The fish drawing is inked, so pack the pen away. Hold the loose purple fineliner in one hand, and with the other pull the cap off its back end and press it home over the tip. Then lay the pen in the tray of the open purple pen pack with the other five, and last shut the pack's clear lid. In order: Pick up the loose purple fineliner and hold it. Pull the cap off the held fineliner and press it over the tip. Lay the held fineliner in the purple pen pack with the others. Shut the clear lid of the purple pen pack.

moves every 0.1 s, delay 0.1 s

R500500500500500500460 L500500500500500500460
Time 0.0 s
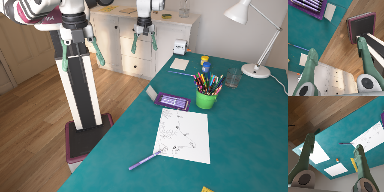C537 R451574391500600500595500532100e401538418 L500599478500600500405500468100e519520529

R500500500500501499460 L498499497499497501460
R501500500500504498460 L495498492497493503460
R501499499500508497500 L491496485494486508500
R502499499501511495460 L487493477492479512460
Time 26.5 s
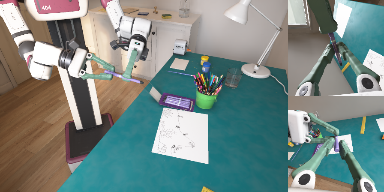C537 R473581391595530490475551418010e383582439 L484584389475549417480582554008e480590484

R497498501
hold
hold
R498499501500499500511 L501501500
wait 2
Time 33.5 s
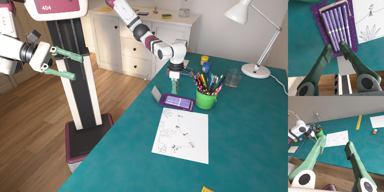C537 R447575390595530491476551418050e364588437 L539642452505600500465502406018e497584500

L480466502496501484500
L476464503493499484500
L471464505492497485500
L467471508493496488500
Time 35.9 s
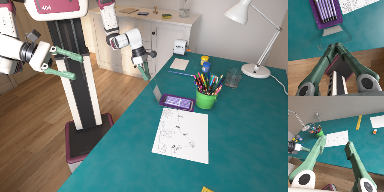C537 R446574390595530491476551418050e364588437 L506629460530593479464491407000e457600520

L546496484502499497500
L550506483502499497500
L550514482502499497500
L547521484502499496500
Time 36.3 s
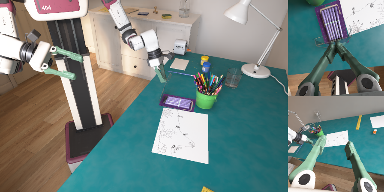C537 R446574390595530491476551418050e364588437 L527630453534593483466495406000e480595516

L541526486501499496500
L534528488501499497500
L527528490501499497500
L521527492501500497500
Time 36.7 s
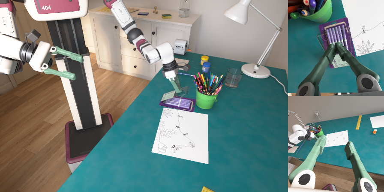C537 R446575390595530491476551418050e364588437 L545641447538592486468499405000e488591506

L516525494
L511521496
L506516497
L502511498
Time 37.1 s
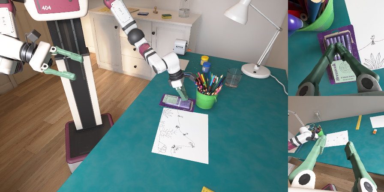C537 R446575390595530491476551418050e364588437 L552650445539591487468500405000e489589497

L500506499
L499502500500500499500
hold
hold
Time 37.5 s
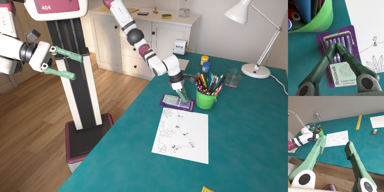C537 R446574390595530491476551418050e364588437 L552653445540590487468500405000e489588495

L498498500
L496492501500500501540
L493480502500500500540
L489470504500500500540
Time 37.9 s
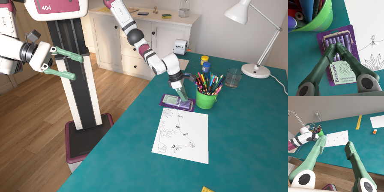C537 R447575390595530491476551418050e364588437 L551650445540591487468500405000e489589496

L486465505500500500540
L485465506501500500540
L488473504501500500540
L492483502500500501540
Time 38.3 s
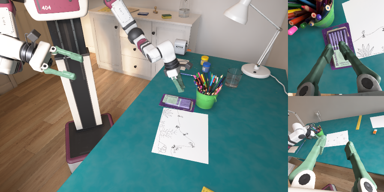C537 R446574390595530491476551418050e364588437 L545635447541590487468500405019e489590504

L496492501500500501536
hold
hold
hold
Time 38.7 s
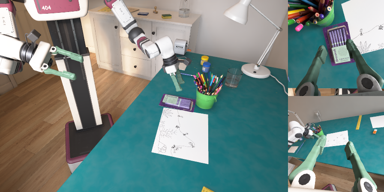C537 R447575390595530491476551418050e364588437 L544632447540591487468500405055e490590506

hold
hold
hold
hold
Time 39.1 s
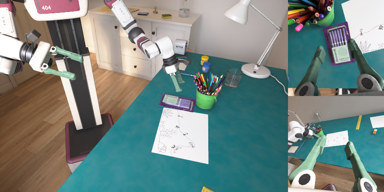C537 R446574390595530491476551418050e364588437 L544632447540591487468500405060e490590506

hold
hold
hold
hold
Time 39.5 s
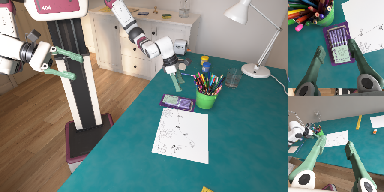C537 R446574390595530491476551418050e364588437 L544632447540591487468500405060e490590506

done
